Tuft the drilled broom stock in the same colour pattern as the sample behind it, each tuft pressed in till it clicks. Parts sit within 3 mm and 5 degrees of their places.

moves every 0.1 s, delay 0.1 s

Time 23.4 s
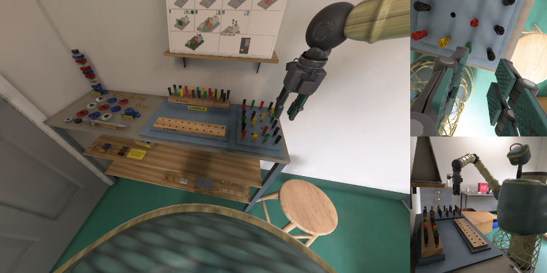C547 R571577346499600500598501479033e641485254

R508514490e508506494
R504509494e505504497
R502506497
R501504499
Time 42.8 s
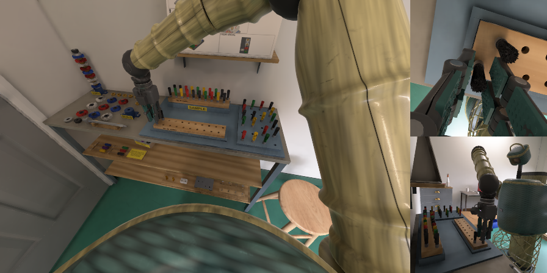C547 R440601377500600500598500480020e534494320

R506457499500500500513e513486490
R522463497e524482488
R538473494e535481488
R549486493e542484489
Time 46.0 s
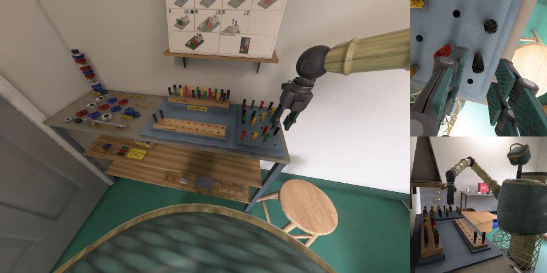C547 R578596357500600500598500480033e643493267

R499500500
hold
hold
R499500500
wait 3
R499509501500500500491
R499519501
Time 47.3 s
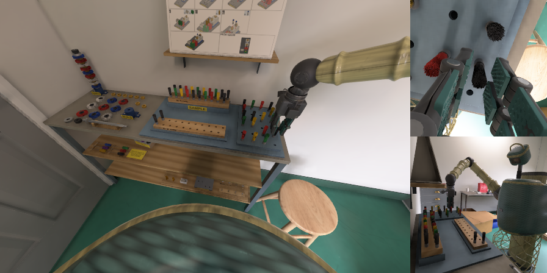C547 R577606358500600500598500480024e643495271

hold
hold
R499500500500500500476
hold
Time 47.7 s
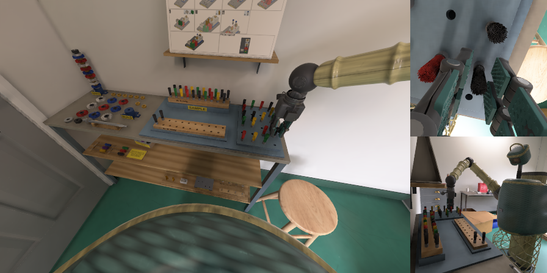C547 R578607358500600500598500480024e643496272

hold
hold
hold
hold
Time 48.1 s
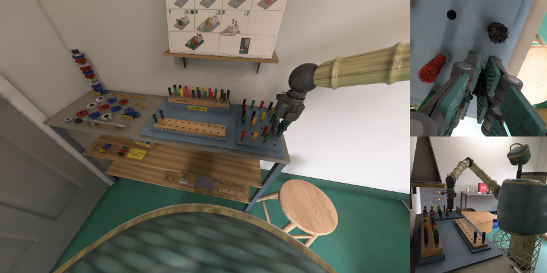C547 R577608358500600500598500480008e643496272

R500490500
R500479500
R498466500e499492487
R494458501e496489487
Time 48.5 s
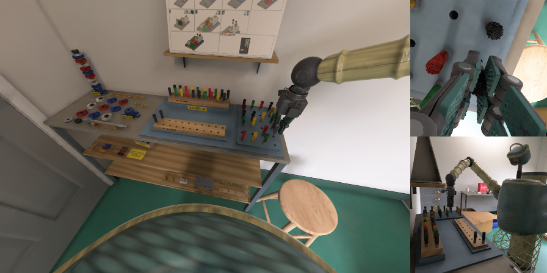C547 R577599358500600500598500480008e643493268

R480461504e486485498
R463470508e476483512
R453485510e470484523
R449495511e467487529
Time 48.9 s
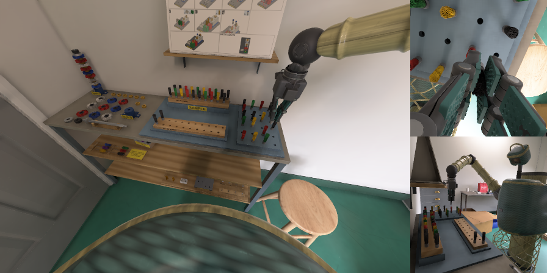C547 R566586360500600500598500480008e637488269

R448501511e466490530
R447504511e465492530
R447505511e464493530
R448505511e463495529
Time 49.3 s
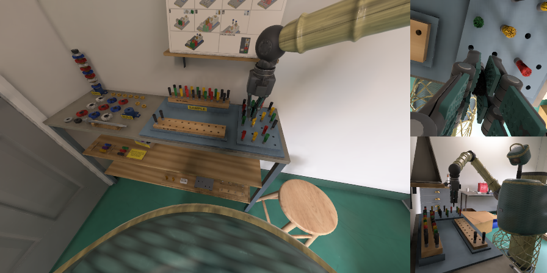C547 R544586365501600500598499480008e622483282

R448505511e462497528
R448504511e462498527
R448504511e461499526
R448504511e461501525
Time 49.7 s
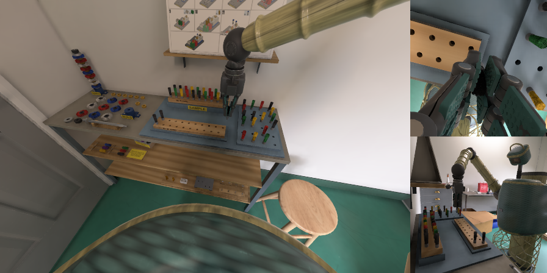C547 R521588369501600500598499480008e604481295

R447504511e460503524
R448505511e459504522
R449504510e459505521
R449504511e459506520
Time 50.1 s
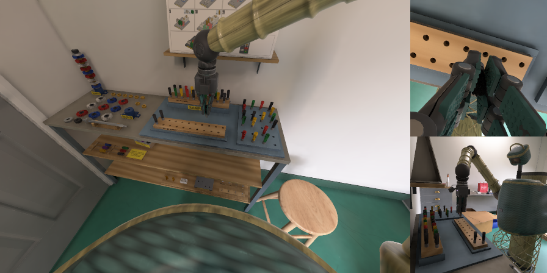C547 R498590374501600499598499480008e586482305

R448504511e458508519
R448505511e458510517
R449505511e458511516
R450505511e459512515
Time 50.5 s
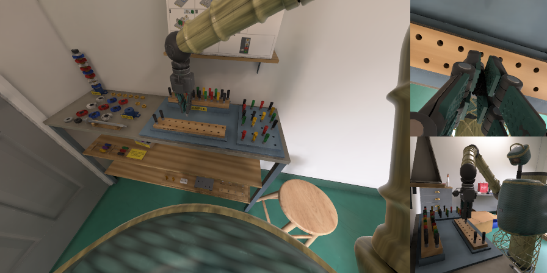C547 R472592379501600499598499480008e562487315

R455506510e463512513
R463506508e469511510
R475506505e479509507
R485505503
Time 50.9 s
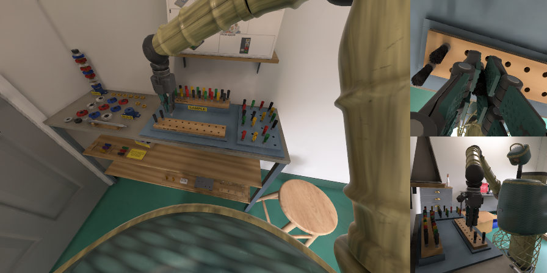C547 R457595383500600500598499480008e550491319

R493504502
R497504501
hold
hold
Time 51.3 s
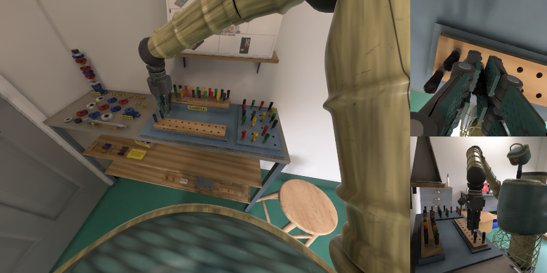C547 R454597383500600500598500480008e546493321

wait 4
R501500499
hold
hold
hold
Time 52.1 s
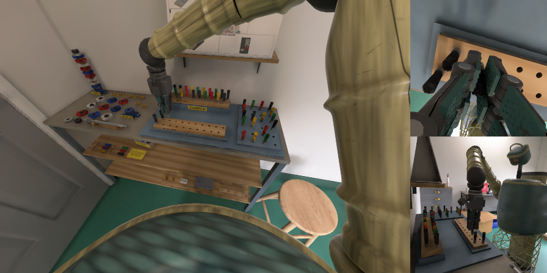C547 R454597383500600500598500480008e546493321

R500508500
R500515500
R499515500
R499510500
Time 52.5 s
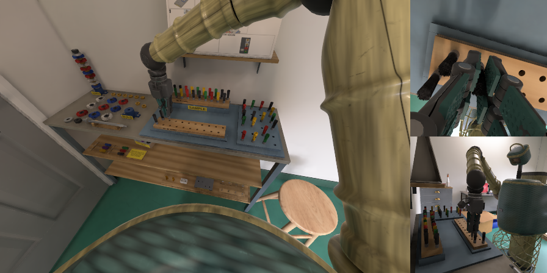C547 R454601383500600500598500480008e545494321

R500508500
R501509500e501505504
R500512500e501506505
R500513500
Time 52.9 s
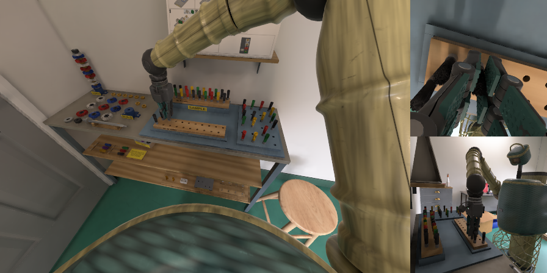C547 R454605383500600500598500480008e545495323

R500514500
R500516500
hold
hold
R500508500
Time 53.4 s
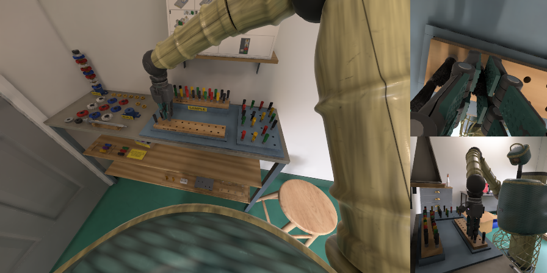C547 R454605384500600500598500480008e544496324

R500502500499500500512
R500500500
hold
hold
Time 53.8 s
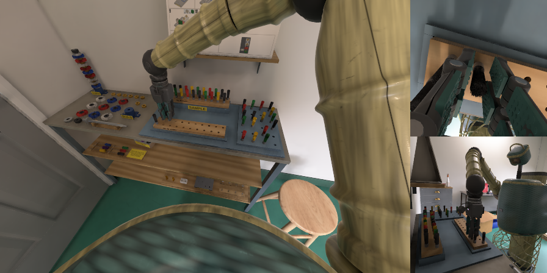C547 R454605383500600499598500480020e545496323

hold
hold
R500491500
R500480499e504493494
R502465499e508488491
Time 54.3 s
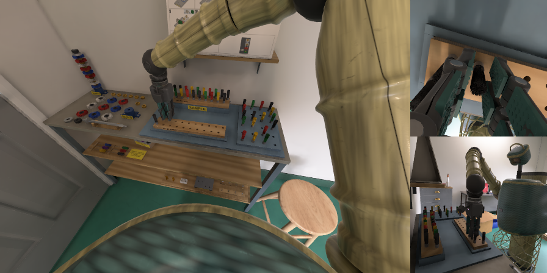C547 R454604383500600499598500480020e545495322

R507457498500500500513e512484487
R521462493e523480484
R536474487e535480482
R547487484e542483483
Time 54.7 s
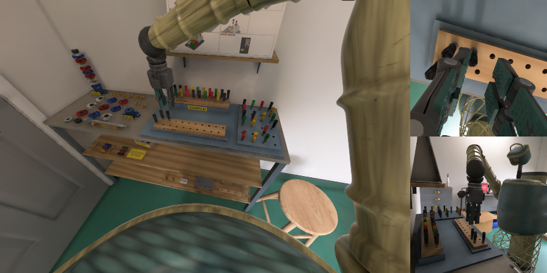C547 R458588382500600500598500480034e551488317

R550497483e544487483
R551503484e543490483
R550504484500500499500e542492483
R550505483e542493483
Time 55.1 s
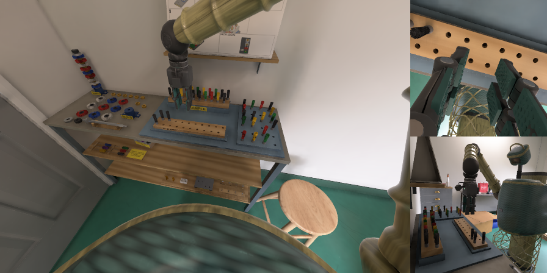C547 R482585374499600500598501480033e575481307

R550505484e541494482
R550505484e541496480
R550505483e541498478
R551505483e540499477
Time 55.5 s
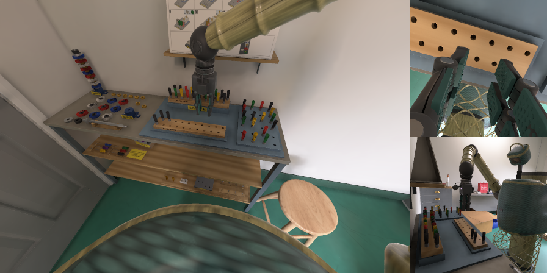C547 R501587368500600500598501480033e589479301

R550504484e540500476
R550505484e539502476
R550505484e539503475
R550505484e539504473
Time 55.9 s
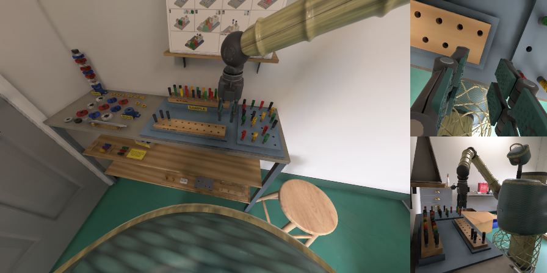C547 R524589361500600500598501480033e607479290

R550505483e538506471
R549505484e537508470
R548505484e536510470
R543506486e531510474
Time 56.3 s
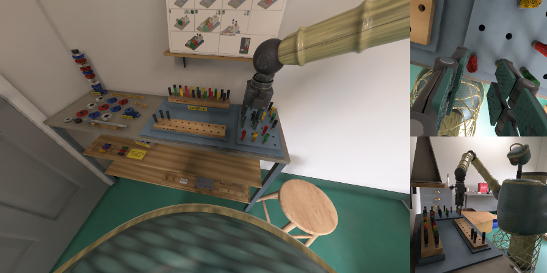C547 R546592353499600500598501480033e625482278

R537507489e525509478
R525507493e516506486
R515505495e509504492
R507504498
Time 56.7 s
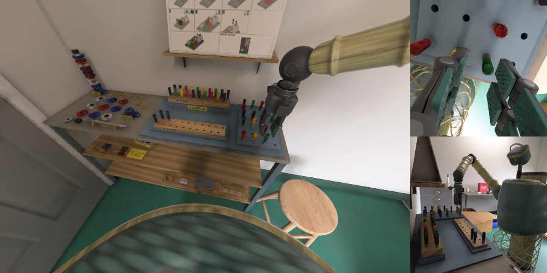C547 R561595348499600500598501480033e636487268

R503504499
hold
hold
hold
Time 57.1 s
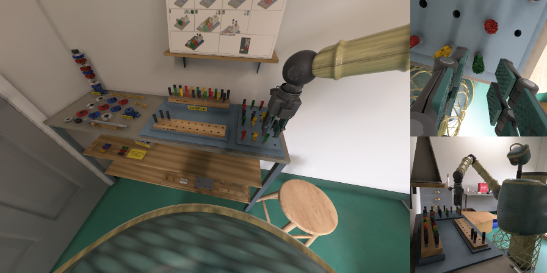C547 R564596348500600500598500480033e638487267

hold
hold
hold
R499500501
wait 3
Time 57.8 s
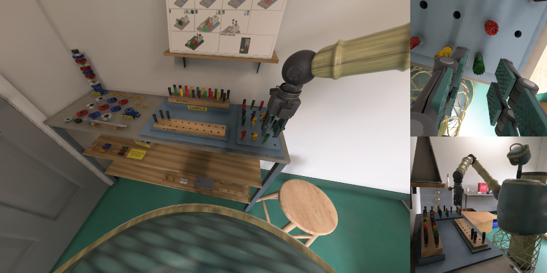C547 R564596348500600500598500480033e637487267

R500509500500500500491
R500519500
R500523501e500506512
R500521500e501507511
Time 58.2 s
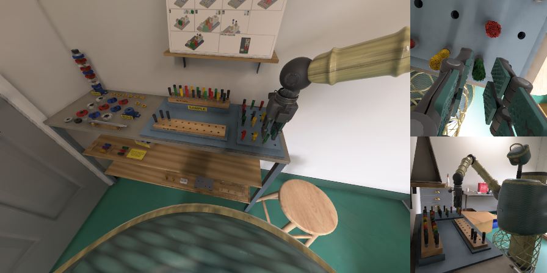C547 R564602348500600500598500480024e637488269

R499515500
R499507500
R499502500
hold
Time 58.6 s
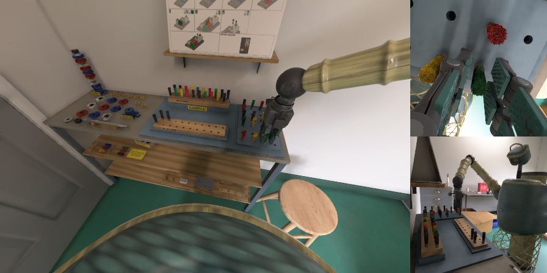C547 R564607348500600500598500480024e637490273

R500500500
R500500500500500500476
hold
hold
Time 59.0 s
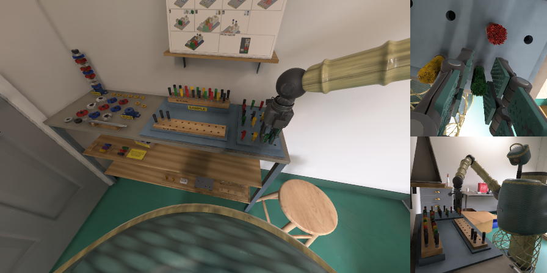C547 R564607348500600500598500480016e637490273

hold
hold
hold
R500490500
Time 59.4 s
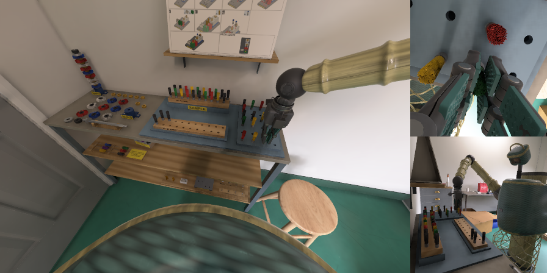C547 R564607348500600500598500480009e637490273

R499478500
R497464500e501492484
R493455501e498490484
R478460505e486486497
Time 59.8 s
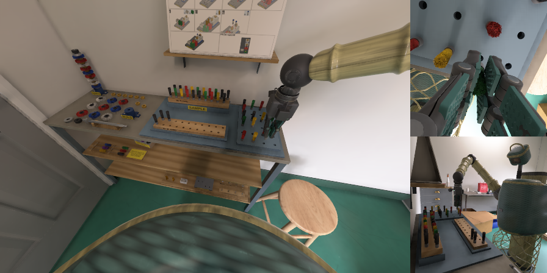C547 R563596348500600500598500480009e637488269

R461472509e473484514
R450486513e464484526
R446495513e461487531
R447501513e461491532
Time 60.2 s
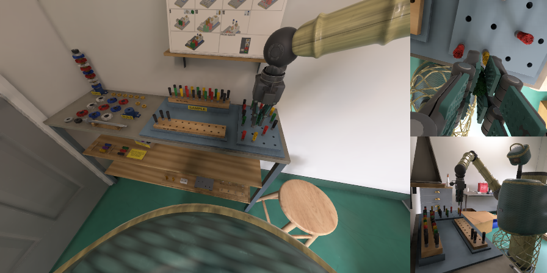C547 R546585352501600500598499480009e627481273

R446503513e460493532
R446504513e459495530
R445504513e458497529
R446503513e459499528
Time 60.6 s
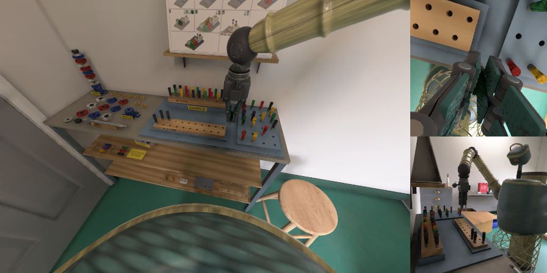C547 R519586358501600499598499480009e603477289

R446503513e458500527
R447504513e458502525
R446504513e457504524
R446503513e457505523
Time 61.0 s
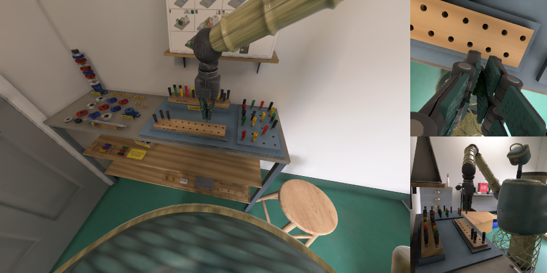C547 R496587364501600499598499480009e584478301

R446503513e456506521
R446503513e456508519
R447504513e456511518
R447505514e456512517
